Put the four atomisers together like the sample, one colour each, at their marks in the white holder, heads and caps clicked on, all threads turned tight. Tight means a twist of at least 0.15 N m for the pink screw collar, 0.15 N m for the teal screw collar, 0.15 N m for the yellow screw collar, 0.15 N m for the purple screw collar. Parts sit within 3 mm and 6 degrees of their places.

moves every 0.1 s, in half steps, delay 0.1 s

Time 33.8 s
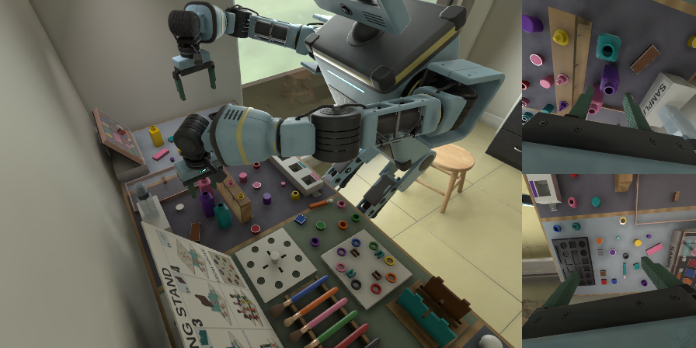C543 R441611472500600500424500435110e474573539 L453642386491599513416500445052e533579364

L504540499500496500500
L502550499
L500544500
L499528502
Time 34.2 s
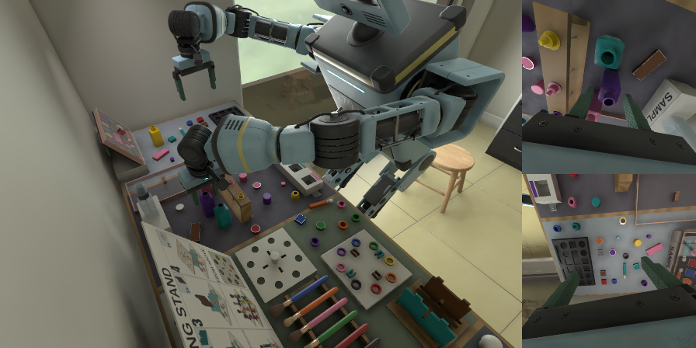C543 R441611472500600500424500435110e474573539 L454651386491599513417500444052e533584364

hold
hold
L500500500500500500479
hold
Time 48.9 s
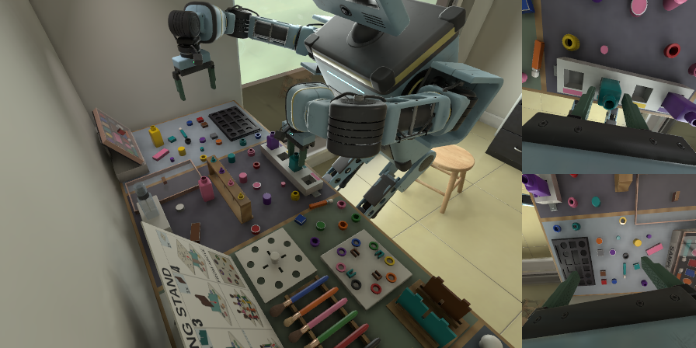C543 R441611472500600500424500435110e474573539 L523649427500600500448500585048e540570356

L473420491499502502504e518456496
L439446480497502503500e510480494
L412476467497504503500
L393498460497504505500
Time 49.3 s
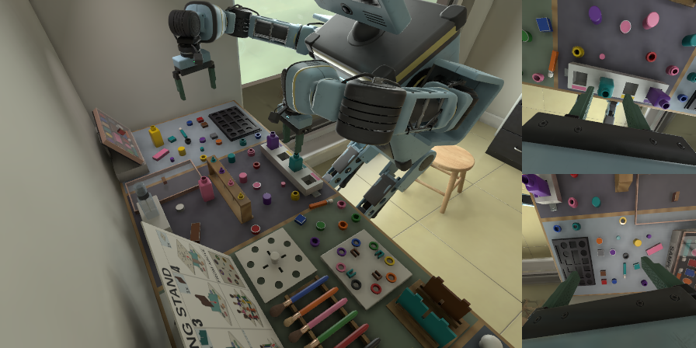C543 R441611472500600500424500435110e474572539 L517633425498600499449500586052e543562355

L383508457496504507500e484518514
L381510458496504507500e480516522
L381508458496504507500e476518527
L381510457496504507500
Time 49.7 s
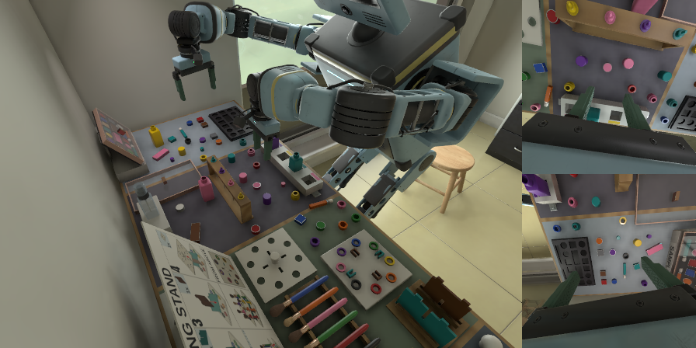C543 R441611472500600500424500435110e474573539 L492634416494600497452500588052e540565357

L381512457496506507500
L383512459496506507500
L390512463496504507500
L401514466496502507500
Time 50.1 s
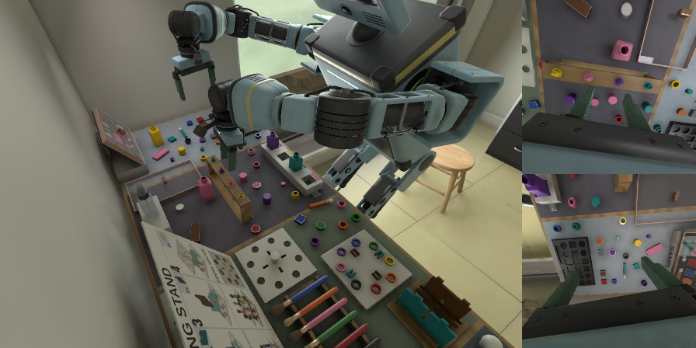C543 R441611472500600500424500435110e474573539 L466635407490599495455500589052e534572365

L426518474498502508500
L458522487498502506500
L483518495
hold
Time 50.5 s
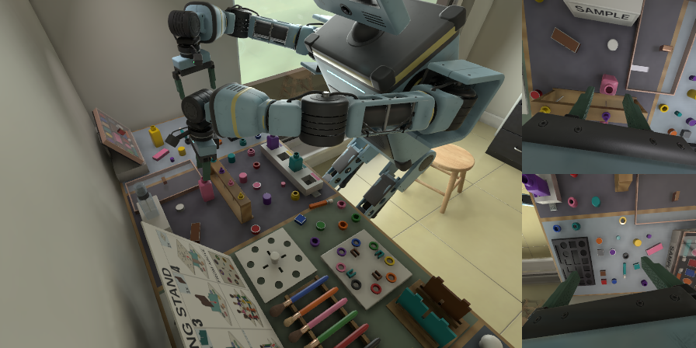C543 R441611472500600500424500435110e474573539 L450639402487599494456500590052e529578376

hold
hold
hold
hold
L500514500500498500500
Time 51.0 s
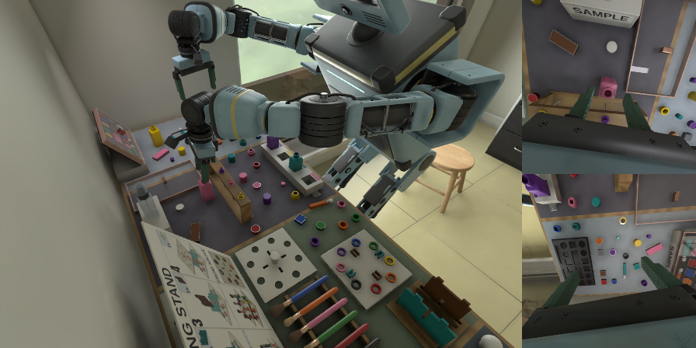C543 R441611472500600500424500435110e474573539 L450640401486599493456500590052e529579376

L500528500500496500500
L502542501500496500500
L500546500
L500542500
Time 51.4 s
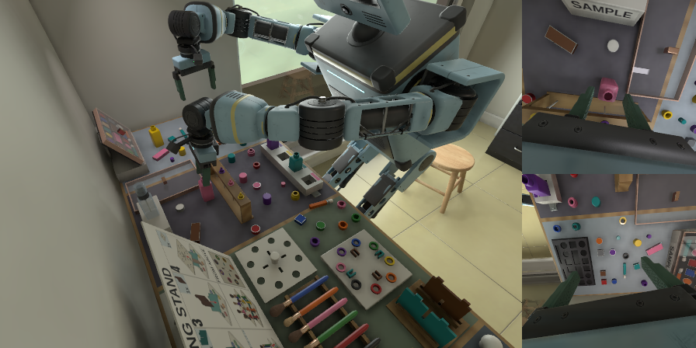C543 R441611472500600500424500435110e474573539 L450645401486599493455500589052e528582376

L500532500
L500518500
L500506500
hold
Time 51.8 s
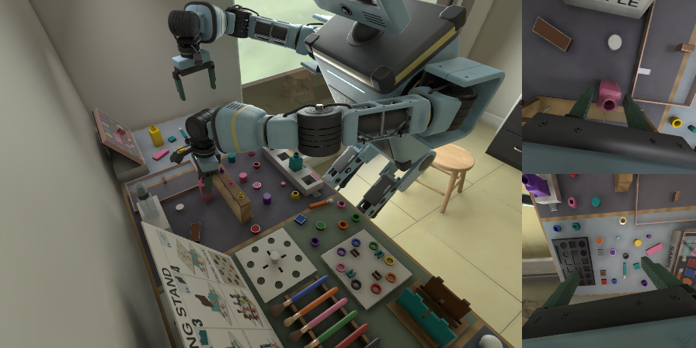C543 R441611472500600500424500435110e474573539 L450652401486599493454500589052e528586377

L502500501500500500479
hold
hold
hold
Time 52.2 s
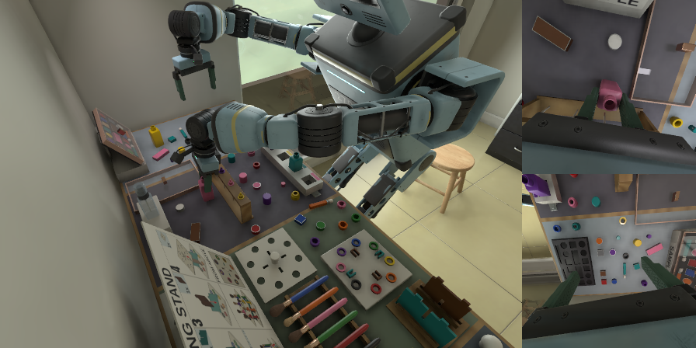C543 R441611472500600500424500435110e474573539 L450653401486599493454500589035e528586377

hold
L500500500500500500494
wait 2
L500478500
L498450499
L498412499
L502386501500498500500
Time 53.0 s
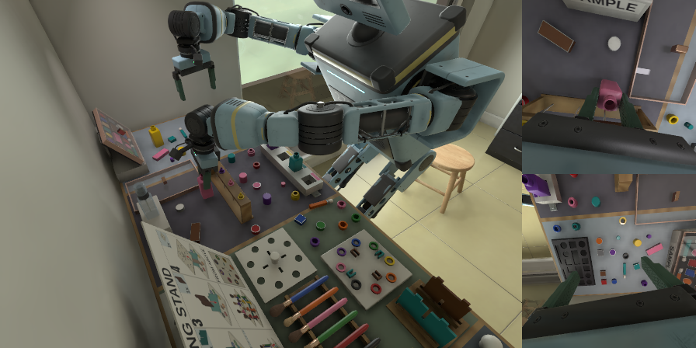C543 R441611472500600500424500435110e474573539 L450647401486599493454500589035e528583376

L510374501500494500500e510426501
L524380502501486498500
L552408505501470498500
L580444509500454500500
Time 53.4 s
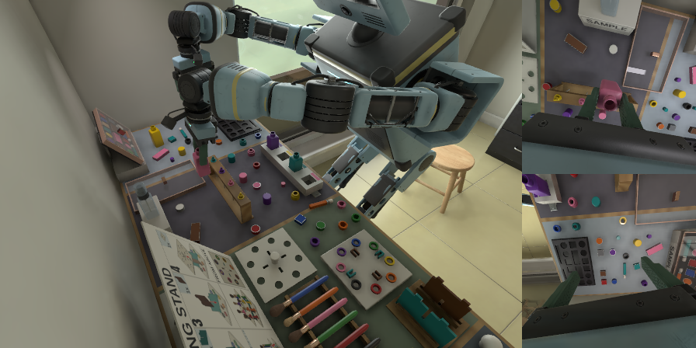C543 R441611472500600500424500435110e474573539 L452622402486599492450500586035e531569375

L596488511500446500500
L604518513501442498500
L604536513501440498500
L606538513501438498500e530480462
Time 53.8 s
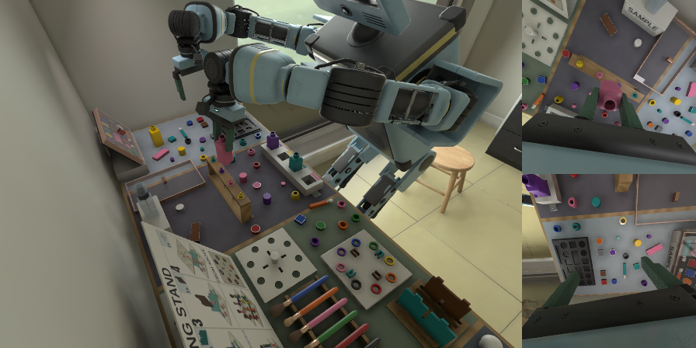C543 R441611472500600500424500435110e474573539 L472617404490599488421500562035e538559364

L606540513501440498500e527482470
L606538513501440498500e524488473
L606540515502440499500e523490477
L604538515502440499500e522488481
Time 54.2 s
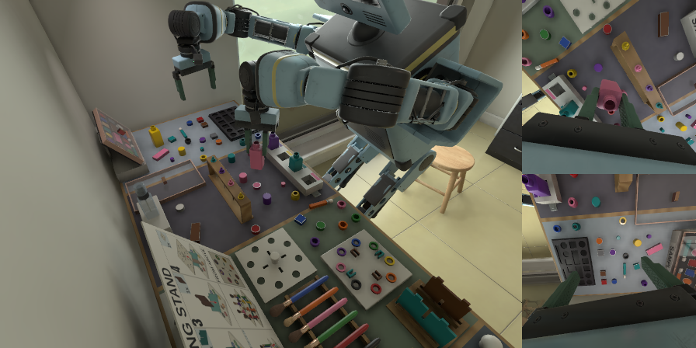C543 R441611472500600500424500435110e474572539 L495625406496599484402500521035e545555356

L604536515501440498500
L606536515501440498500
L604536515500442500500
L593536514500446500500e508494494
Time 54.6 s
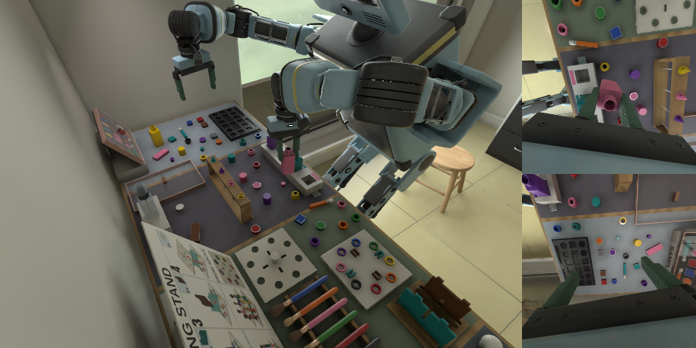C543 R441611472500600500424500435110e474573539 L518633409504599485403500476035e549553352

L565534511501462498500
L533530507501480498500
L512520501501492498500
hold
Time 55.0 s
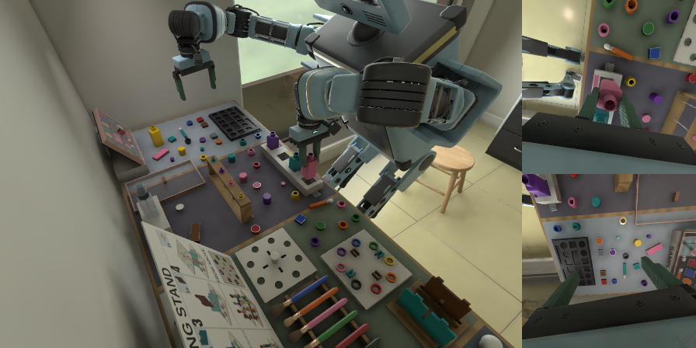C543 R441611472500600500424500435110e474572539 L533640411508599486414500449035e549554352

L500500500
hold
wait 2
L499504502499498502500
L499510504
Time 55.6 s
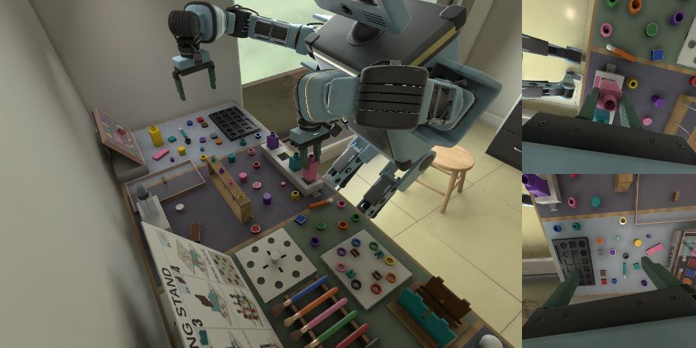C543 R441611472500600500424500435110e474572539 L533641411508599487414500449035e549554352

L499514502
L499516502
L500516500
L500518500
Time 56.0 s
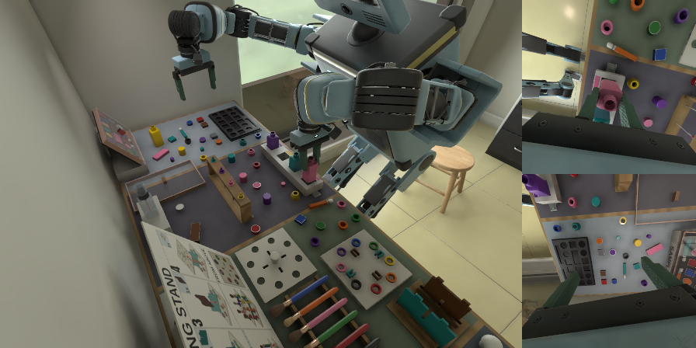C543 R441611472500600500424500435110e474572539 L533644411508599486415500448035e547556353

L500522500
L500528500
L500526500
L500520500e492508508
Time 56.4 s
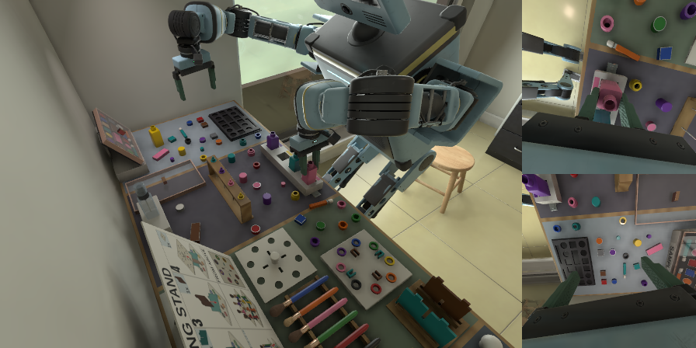C543 R441611472500600500424500435110e474572539 L533649411508599486415500448035e546559353

hold
L500502500
hold
hold
L500500500500500500513
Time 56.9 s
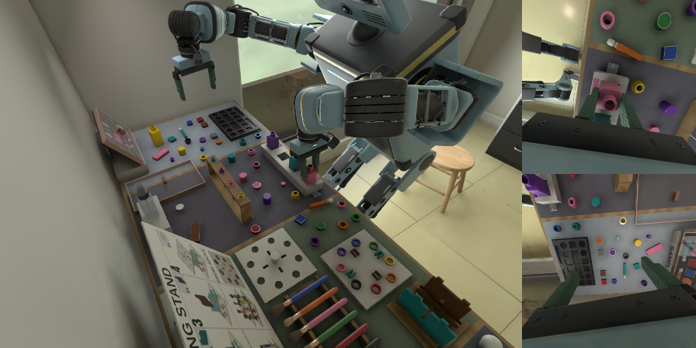C543 R441611472500600500424500435110e474572539 L533652411508599486415500448035e545560354

hold
hold
hold
R494504500498506499460 L500490500
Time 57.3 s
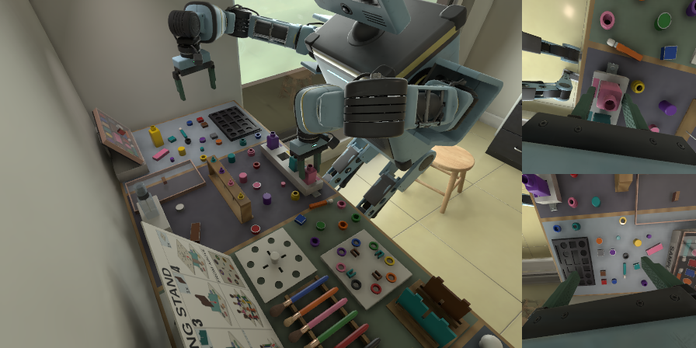C543 R441611472500600500424500435110e474572539 L533652411508599486415499448048e545560354

R484508500497516497460 L500472500
R465518501493532496460 L498448499
R444528500487552493466 L497422497
R432536501484564492500 L484416483502500501500
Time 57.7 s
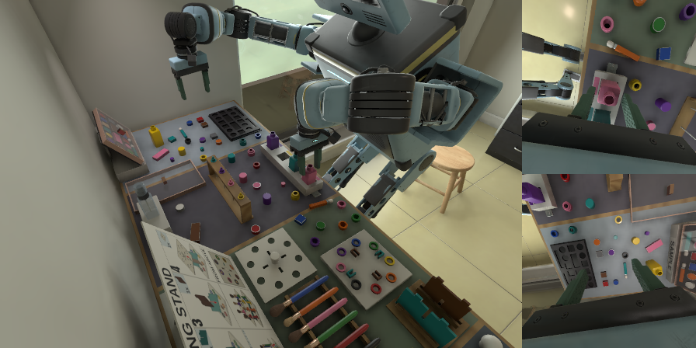C543 R437613472502600497416500445071e474574539 L533646411508599487415499448048e547556353

R425536501483568494500e497516495 L458428462505500503500e550472466
R423536503482570497500e499514498 L435450442509500504500e548492459
R421536502482570499500e500518500 L422468428511500505500
R421538502481570503500 L416480424511500507500
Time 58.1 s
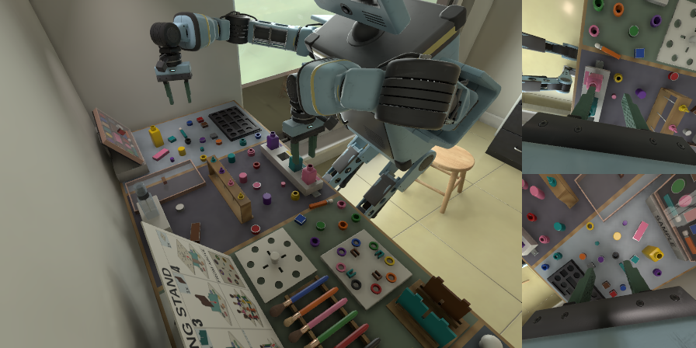C543 R421620472502599483400500493051e472578537 L524630404505599491415500448048e557551346

R418538504482570506500 L415484422509500506500
R418536504482568506500 L426486433507500506500
R418536505483568508500 L448492453505500505500e507510489
R424536505485564511500 L472496474503500503500
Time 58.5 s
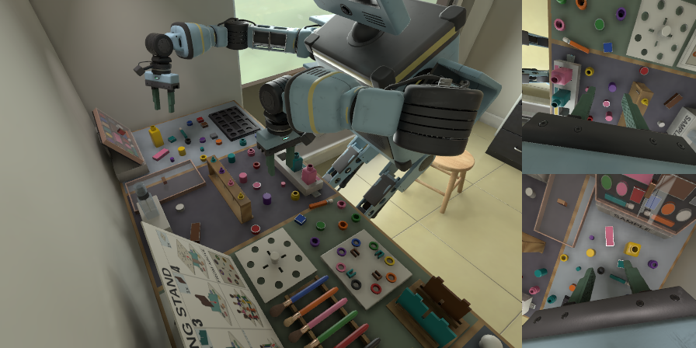C543 R404629473487595472410500544051e472583536 L507626388502600498415500448048e562557338

R432534507489556512500 L488498491
R449532505491542510500
R473528501497522505500
R491520502499508502500
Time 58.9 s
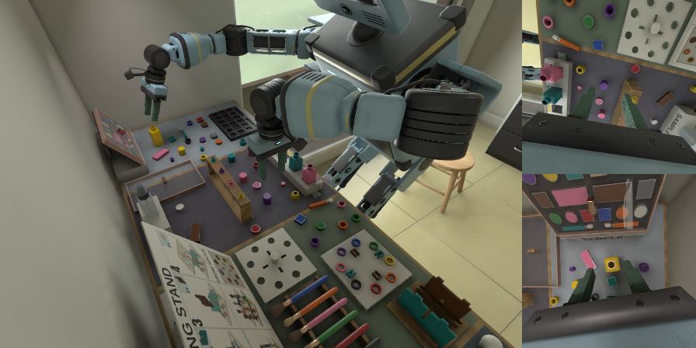C543 R389636475469591473435500576051e471587533 L503625385500600500415500448048e562557338

R498508499499502502500
hold
R500500500
hold
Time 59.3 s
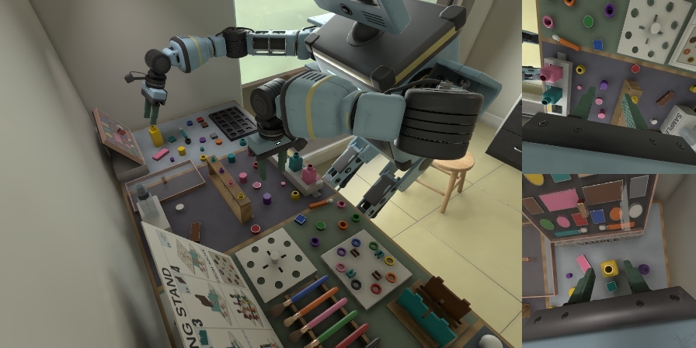C543 R388639475467591474438500578051e471588532 L503625385500600500415500448048e562557338

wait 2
R501516496500498500500e497500495
R502534492500496500500
R502548494 L500500500
R501554498
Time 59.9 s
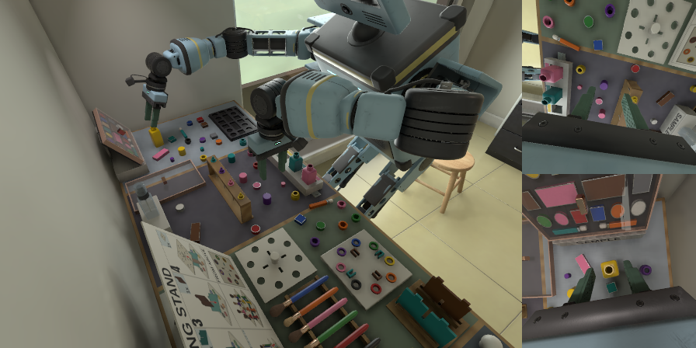C543 R388642474467591473437500578051e471589532 L503625385500600500415500448048e562557338

R500550500
R501540498
R499522498
R500508500
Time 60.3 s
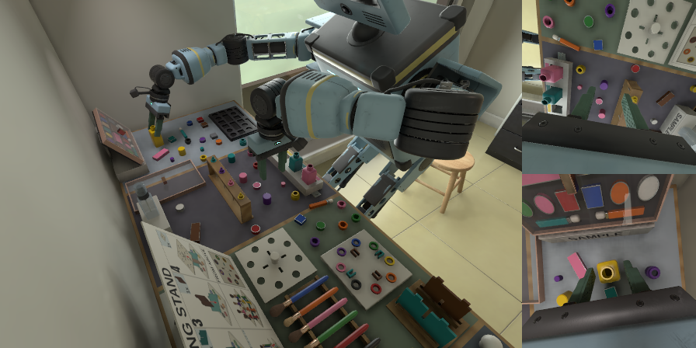C543 R388653474467591473436500577051e471594531 L503625385500600500415500448048e562557338

hold
hold
R500500500500500500479
hold
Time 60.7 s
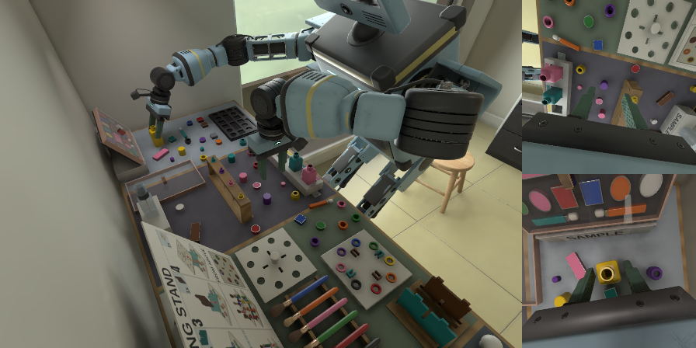C543 R388654474467590473436500577051e471595531 L503625385500600500415500448048e562557338

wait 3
R500500500500500500494
hold
hold
R500480500
R509460498500496500500
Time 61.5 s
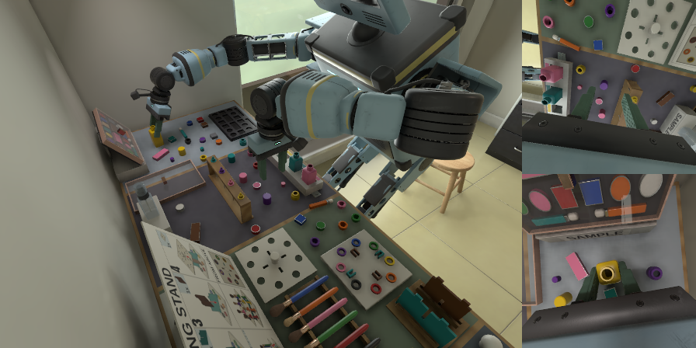C543 R388654474467591473436500577035e471595531 L503625385500600500415500448048e562557338

R538446489500486500500
R571448481500478500500e509470552
R593456477500470500500e515472560
R607472472501464498500
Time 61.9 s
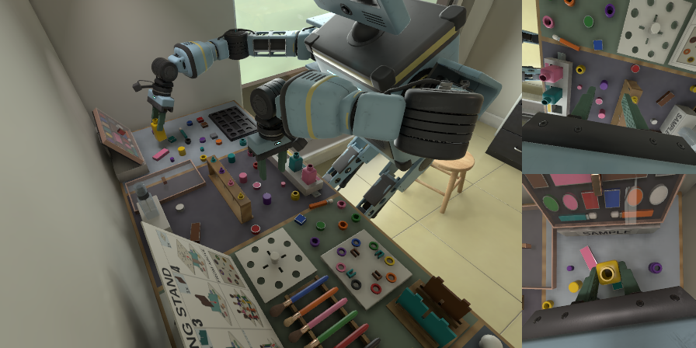C543 R396644471469590470430500571035e472590538 L503625385500600500415500448048e562557338

R613480470501462498500
R615484470501462498500
R615484470500462500500
R615484470500462500500e512490526
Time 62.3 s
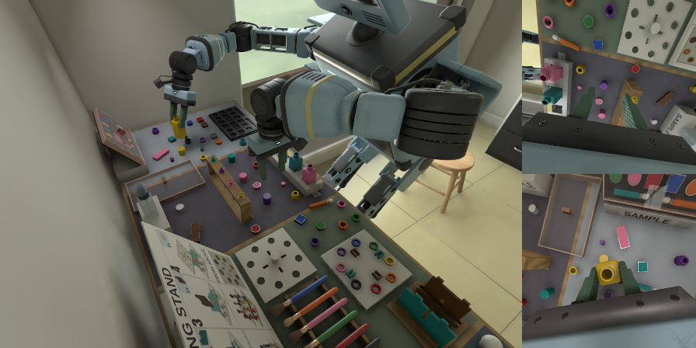C543 R420638465479591464413500550035e476588548 L503625385500600500415500448048e562557338

R615486470501462498500e508490517
R615486470501462498500e507494514
R615484470501462498500e504496509
R615484472501462498500e500494500
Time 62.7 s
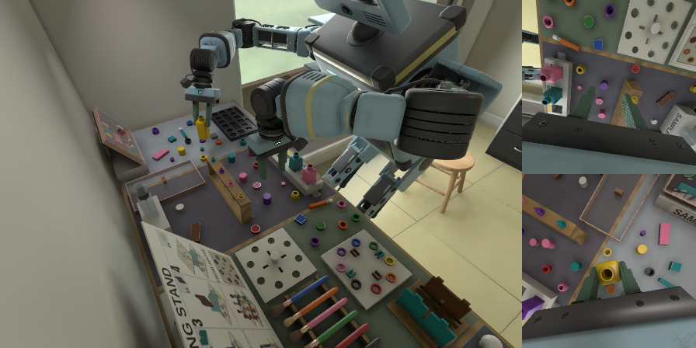C543 R445635458489591459403499524035e478586553 L503625385500600500415500448048e562557338

R615484470501462498500e497492495
R613484470498462499500
R613486472500462500500
R614486474501464498500
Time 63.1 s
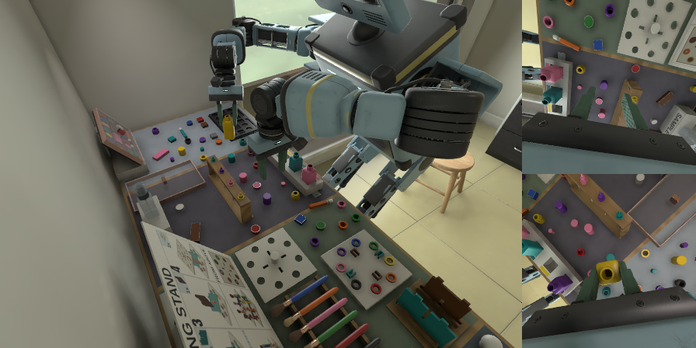C543 R470631452501591458400499496035e478584552 L503625385500600500415500448048e562557338

R615484472501464498500e483490461
R610486473501464498500e482486452
R608496474500464500500e481494445
R601512477500466500500e482502444
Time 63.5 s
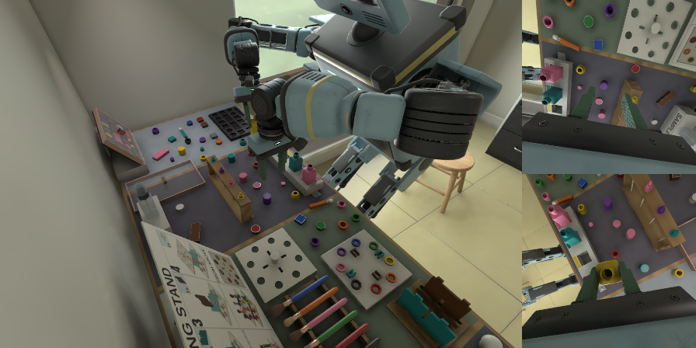C543 R494628446513591460405500469035e474583544 L503625385500600500415500448048e562557338

R584540480500472500500e485514448
R561564487501480498500
R533560492499490498500
R511548497
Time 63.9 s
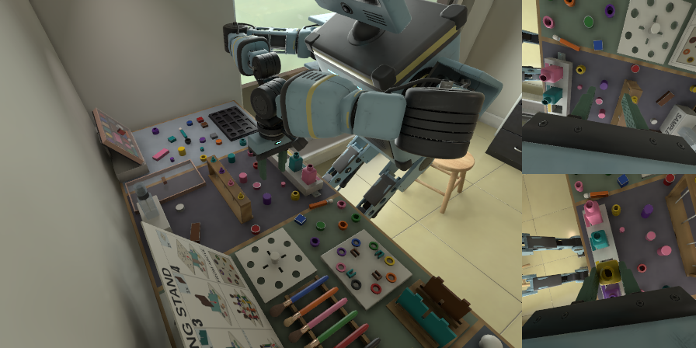C543 R513636441521591464414500449035e471586532 L503625385500600500415500448048e562556338

R502526501
hold
hold
hold
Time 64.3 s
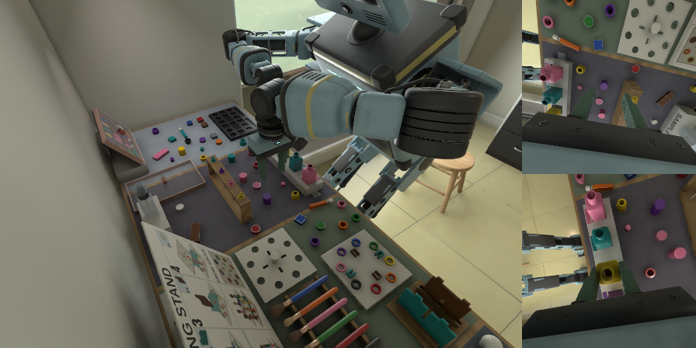C543 R514642441522590464414500448035e471590532 L503625385500600500415500448048e562557338

hold
R502502501
R503506503501500498500
R503512503
R501516502
R500518500
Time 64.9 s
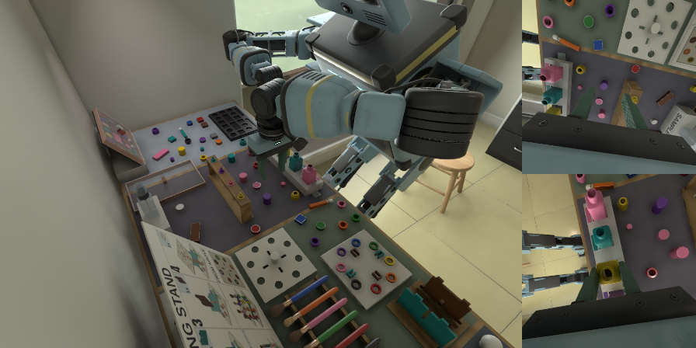C543 R515644442523590464414501448035e471591532 L503625385500600500415500448048e562557338

R500518500
R500522500
R498528499
R500526500
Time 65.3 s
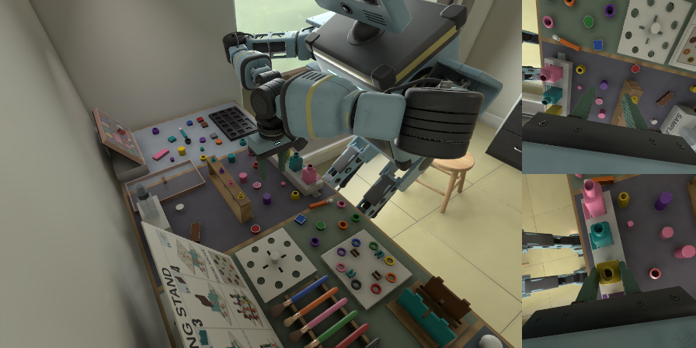C543 R515648442523590464414501448035e471594532 L503625385500600500415500448048e562557338

R500520500
R500510500
R500504500
hold
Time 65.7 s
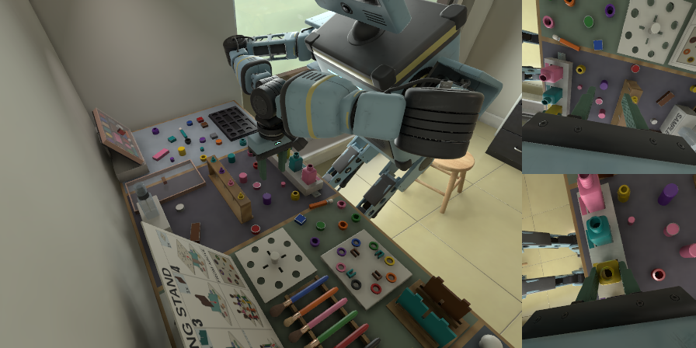C543 R515652442523590464414501448035e471596532 L503625385500600500415500448048e562557338

hold
R500502500500500500513 L506500485
R500500500e498494499 L516500469
R500482500e498484499 L530500442
R500456500e498474499 L540500419
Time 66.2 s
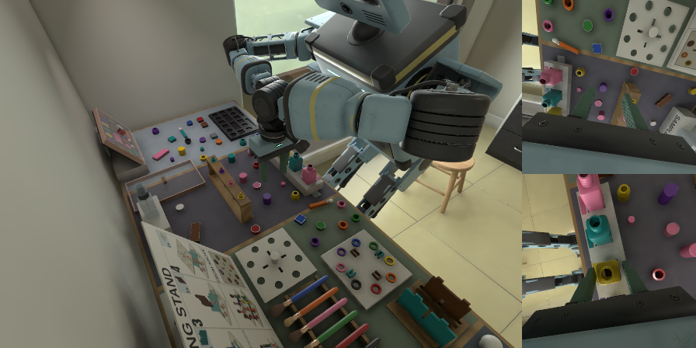C543 R515652442523590464414501448048e471596532 L504625382500600500415500448048e564557336

R499428498e496456499 L546498411
R493414494502500501480 L545500415
R468426479507500504500 L534500434500500500500
R438452461513500507500 L521500458
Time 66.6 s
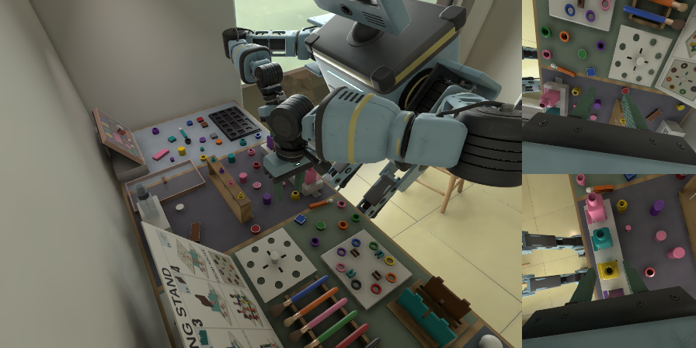C543 R514639441522591464414501449044e471587532 L513625364500600500415500448048e580561327

R415480447518498511500 L509502480
R403498437521498514500e494476422
R401506437521500514500e499476415 Le499492502
R399504436521500514500e504480412 L500498500
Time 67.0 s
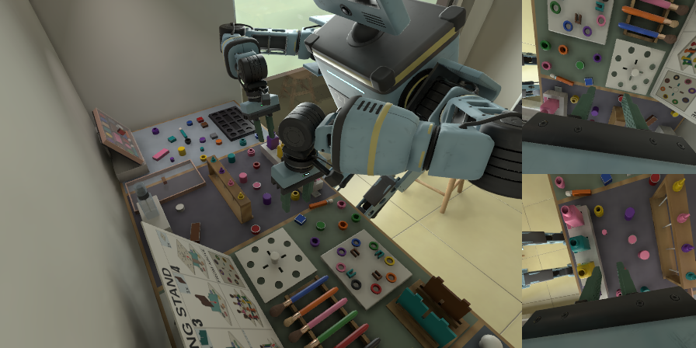C543 R497633431515596476415501448028e469581519 L516626358500600500415500448048e585563325

R398504438521500514500e509484409
R402510439521500514500e515490405
R409510443517500515500
R421512453515500514500
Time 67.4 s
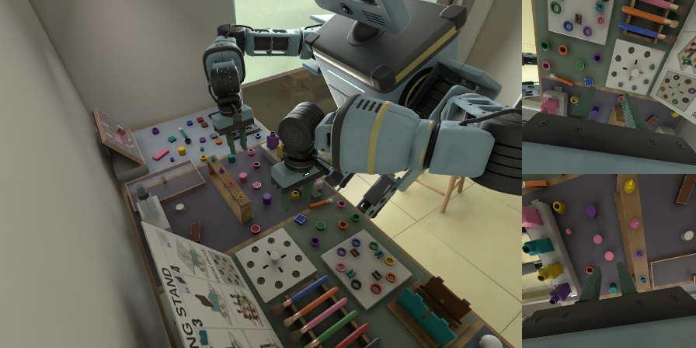C543 R475633417507599492415502448028e471577499 L516625358500600500415500448048e585561325

R448518470510500509500
R477522486505500505500
R490516497
hold
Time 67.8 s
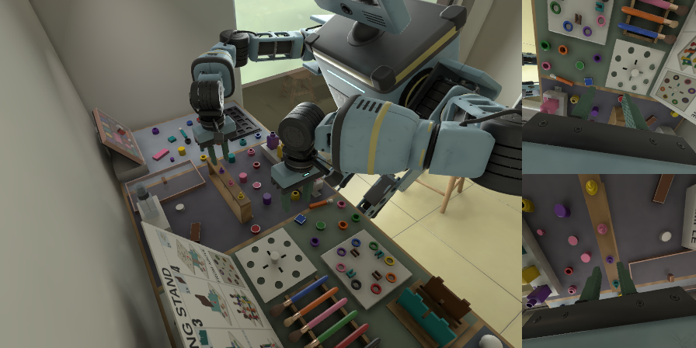C543 R464637410501600500415501448028e474579487 L516625358500600500415500448048e585561325

hold
hold
hold
R501516498
R501534498
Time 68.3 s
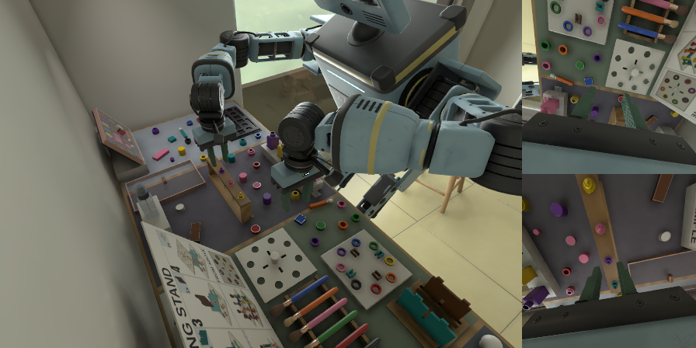C543 R463637410500600500415500448028e474579487 L516625358500600500415500448048e585561325

R501542498
R500536500
R500520500
hold
